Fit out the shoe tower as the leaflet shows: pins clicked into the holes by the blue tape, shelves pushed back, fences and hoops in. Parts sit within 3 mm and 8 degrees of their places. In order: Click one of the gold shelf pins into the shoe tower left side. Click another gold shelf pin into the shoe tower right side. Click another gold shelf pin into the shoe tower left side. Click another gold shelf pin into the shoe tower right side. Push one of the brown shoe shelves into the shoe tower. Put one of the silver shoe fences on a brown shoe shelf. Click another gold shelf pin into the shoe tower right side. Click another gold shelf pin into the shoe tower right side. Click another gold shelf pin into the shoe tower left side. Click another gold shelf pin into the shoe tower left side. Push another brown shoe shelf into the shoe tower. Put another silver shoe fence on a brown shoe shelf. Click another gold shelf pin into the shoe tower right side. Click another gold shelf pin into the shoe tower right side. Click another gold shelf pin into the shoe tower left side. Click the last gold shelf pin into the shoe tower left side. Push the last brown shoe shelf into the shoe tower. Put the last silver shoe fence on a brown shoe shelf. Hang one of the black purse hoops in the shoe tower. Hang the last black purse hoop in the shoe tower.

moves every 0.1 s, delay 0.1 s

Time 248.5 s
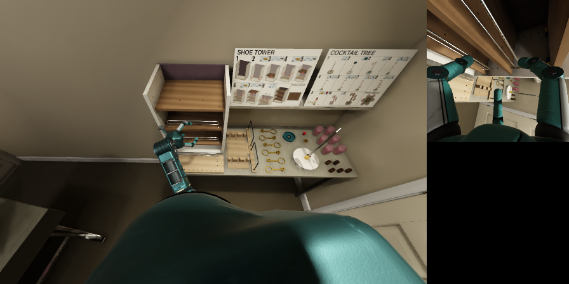C556 R465654366550547573581445480084t500443652i542524653m459523652e479641266 E477556

R504535498494508525500t500510500i489494485m511494487
R504535500494508525500t500512493i490494489m510494491
R504537501494508526500t500512489i490494494m509495495
R503540502493509526500t500511486i491495499m508495499
R503543503492509524500t500512490i491495500m504497500
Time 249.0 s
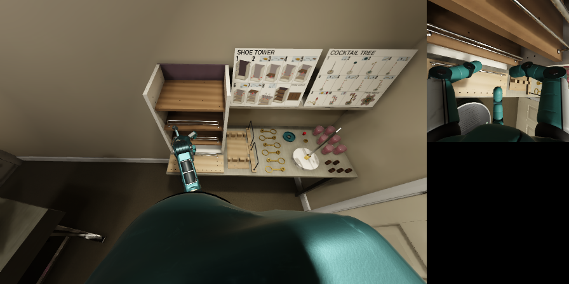C556 R467674365530574560594487469047t500461646i525515637m476514637e485643264 E477556

R503544506492508522500t500509495i496497500m504498500
R502545507493507520500t500507498i496498500m504497500
R501542508495505515500t500505500
R501537508496503510500t500505500
R501530507498502506500t500507500
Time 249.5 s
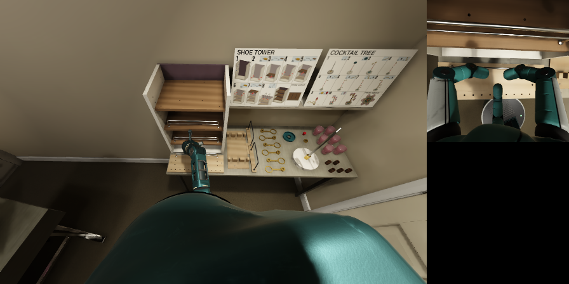C556 R467698368506588546588517455026t500474637i517510637m483510637e488641269 E477556

R500524506499501504500
R500519504t500501499i498499499m502499499
R500515503t500502498i495497497m505497497
R499514503t500501500i500500499m500500501
R499513503i501501501m499501501
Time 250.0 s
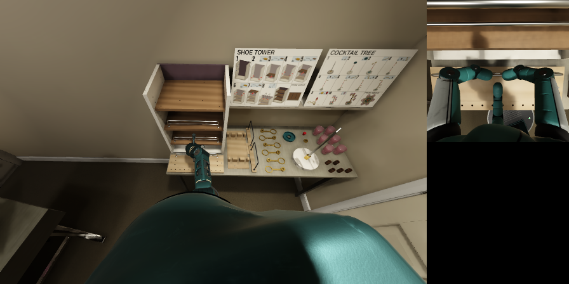C556 R468711371501590544586522453018t500480636i514508636m486508636e489638277 E477556

R500513503
R500511502
R501506501
hold
R500500500
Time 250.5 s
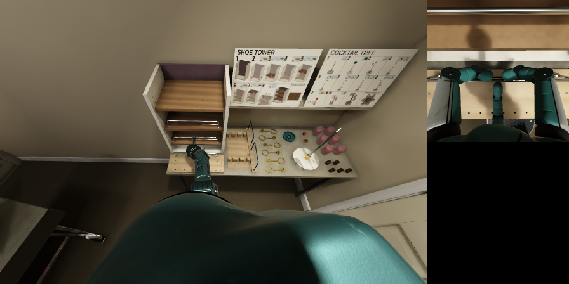C556 R467717372501590544586522453019t500482636i515509637m485509637e488635282 E477556

hold
hold
hold
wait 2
R500501501
hold
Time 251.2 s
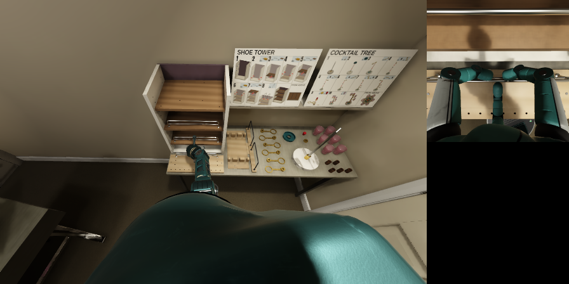C556 R467717372501590544586522453019t500482636i515509637m484509637e488635283 E477556

hold
hold
R500499500t500503500i497498500m503499500
Rt500505500i495497500m504497500
R499499499t500505500
Rt500504500i495497500m505497500
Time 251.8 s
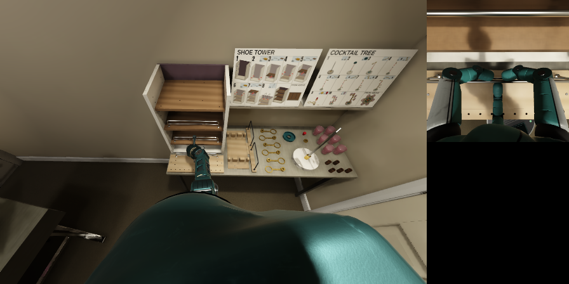C556 R467717373501590544586522453014t500484636i513508637m486508637e488635283 E477556

Rt500504500i495497500m505497500
Rt500504500i495497499m501500499
R500501500t500504500i494497499m500500499
Rt500505500
Rt500505500
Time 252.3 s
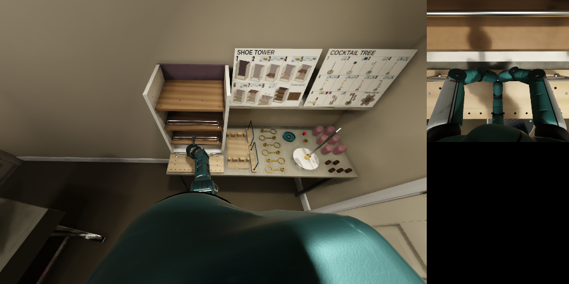C556 R467717373501590544586522453005t500490637i508504637m488507637e488635283 E477556

Rt500501498i497498497m504498497
Rt500502497i495497495m506497496
R500500500
R500493500t500504498i494496496m506496497
R500485500
R500480500
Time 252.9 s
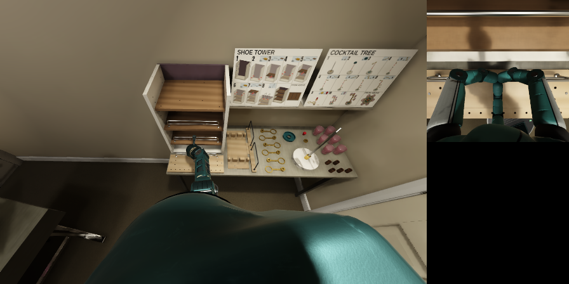C556 R467716372501590544586522453003t500492636i507504637m488507637e488636282 E477556

R499476498501500500500
R499467493503499498500
R499458488505498496500
R500448487506498496500
R500440489506498497500
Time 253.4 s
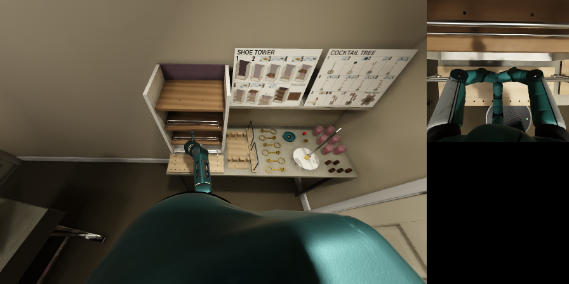C556 R467701370503588547587521455002t500492637i506504637m488507637e489641270 E477556

R500436494505498499500
R500435500
R500434505501499501500
R500434508
R501435510499500502500
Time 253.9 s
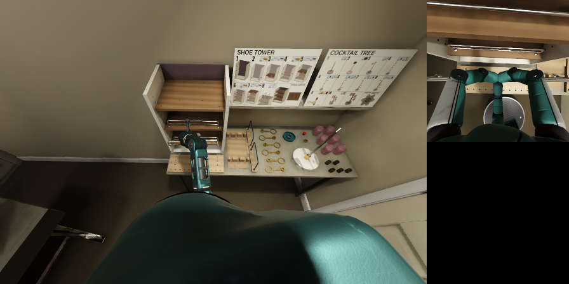C556 R467667367503584553589522459002t500492637i506504638m488507637e489642267 E477556

R501435511499501503500
R500435512498502503500
R500435512497502502500
R500436514497502501500
R500437515497502501500
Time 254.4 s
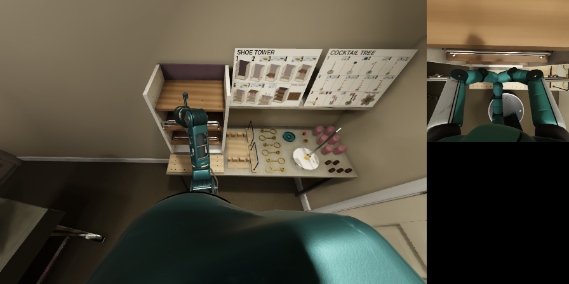C556 R467632373501586551587525457002t500492637i506504638m488507637e487632288 E477556

R500439517496501501500
R501441520496501500500
R501450521497501500500
R500463520
R500481516499500500500
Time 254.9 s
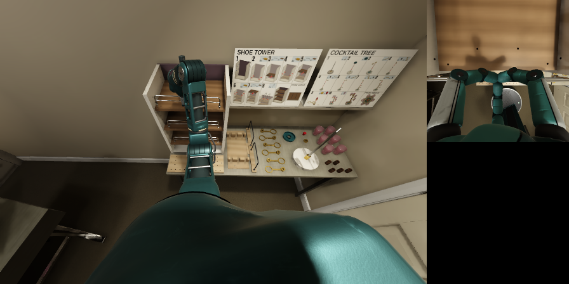C556 R468601382501589545585523453002t500492637i506504638m488507637e486608312 E477556

R500495513
R500511509500499500500
R500522506500499500500
R500524503
R500518501
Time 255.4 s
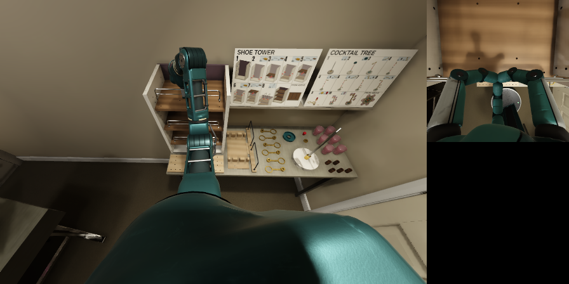C556 R468601389501590544586522453002t500492637i506504638m488507637e486604315 E477556

R500509500
R500503499
hold
hold
R500501499502500499500
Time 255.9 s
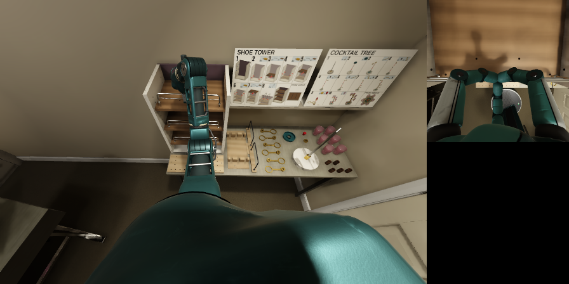C556 R468606389501590544586522453002t500492637i506504638m488507637e486607313 E477556

R500502499504499498500
R499501499504499498500
hold
R500499499500500500500
hold
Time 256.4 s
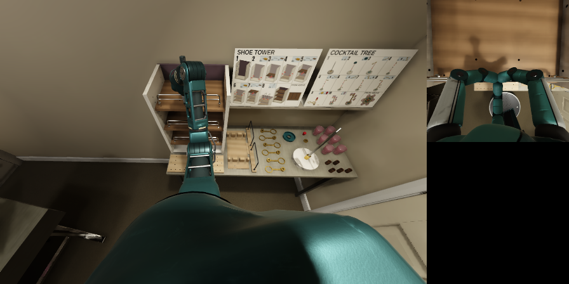C556 R468606389502588548587522455002t500492637i506504638m488507637e486610311 E477556

R501500500
R500501500
R500502500501500500500
R500504499
R500505499
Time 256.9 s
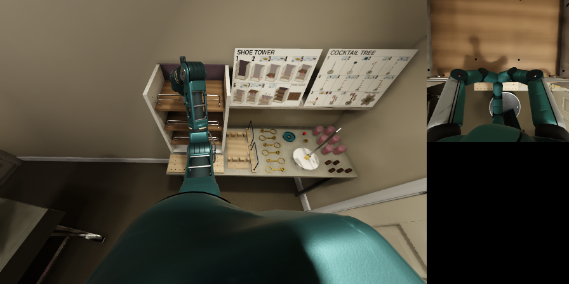C556 R468607389502588548586522455002t500492637i506504638m488507637e486610310 E477556

R500505500
R500504500
R500504500
R500504499
R500505499
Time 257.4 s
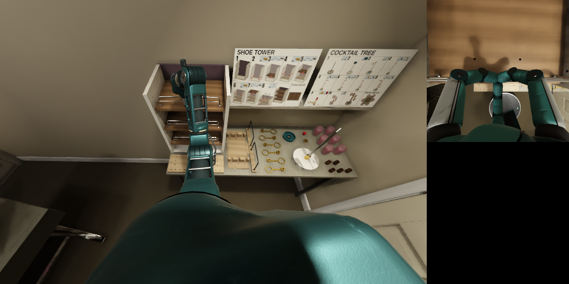C556 R468610389502587548587523455002t500492637i506504638m488507637e486612309 E477556

R500505499
R500504499
hold
hold
hold
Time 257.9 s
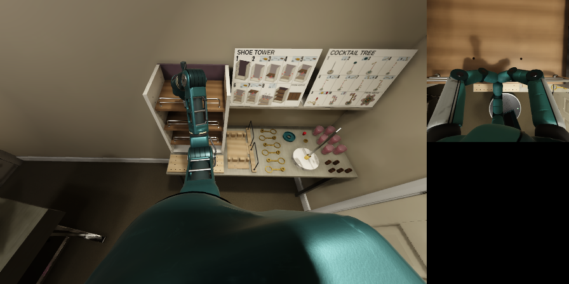C556 R468611389502587549587523455002t500492637i506504637m488507637e486613308 E477556

hold
Rt500501498i497498496m505497497
Rt500494499i504502498m499500498
Rt500488501i510506499m494503499
Rt500488502i512507500m493504500
Rt500492500
hold
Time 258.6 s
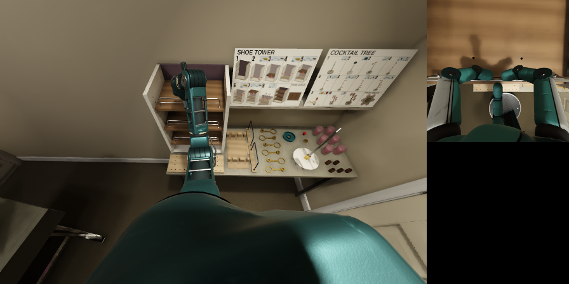C556 R468612389502588548587522455021t500481638i516509636m483510636e486613308 E477556

hold
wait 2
R500499500
R500495498
R500488495
R500483494
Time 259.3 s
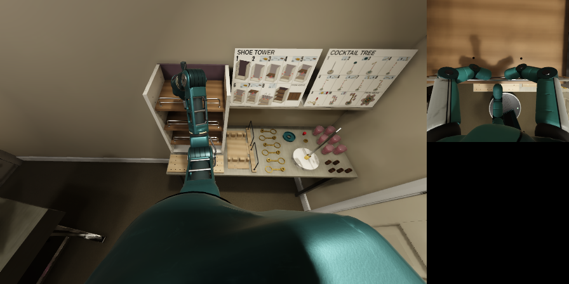C556 R468611389502588548587522455026t500479636i519511637m481511636e486613308 E477556

R500482495
R500481495
R500480495
R502476493
R505469490
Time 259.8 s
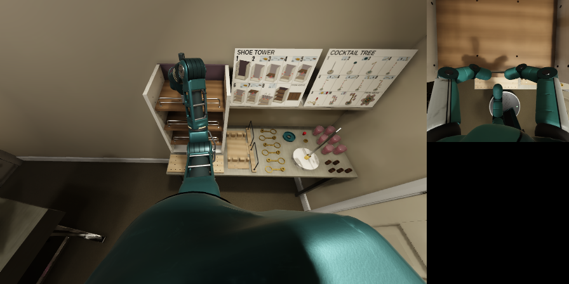C556 R468601386502587548587523455026t500479636i519511637m481511636e486608312 E477556

R511470488500501500500
R517477487500502500500
R525488486499503499500
R533498486499504499500
R541510486498504499500
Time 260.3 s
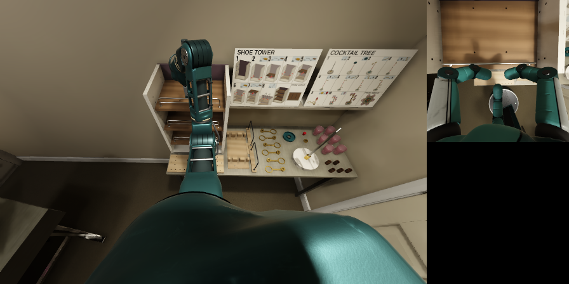C556 R475588379504587548585522453026t500479636i519511637m481511636e489602316 E477556

R548520485496505500500
R551527484495506500500
R552531484494507501500
R550532484494507501500
R549532483494507501500
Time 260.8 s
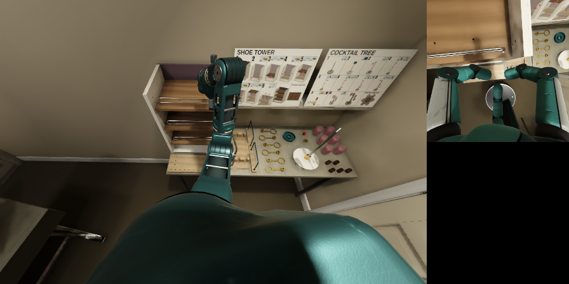C556 R501599371508591542580519443026t500479636i519511637m481511636e505610309 E477556

R549533482493507502500
R549533482492507502500
R549532481492507502500
R549532480493507503500
R549532480493507503500
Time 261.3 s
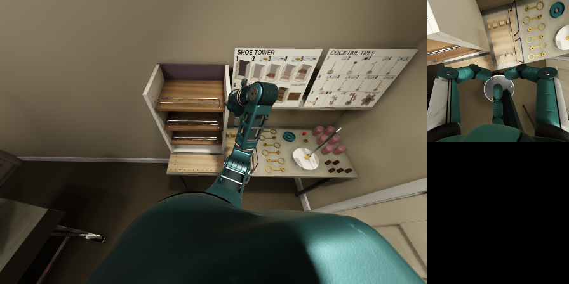C556 R528617360510595528571513431026t500479636i519511637m481511636e519619298 E477556

R548531479492507503500
R548531478492507503500
R548531478493507503500
R549531478493508503500
R548531478493508503500
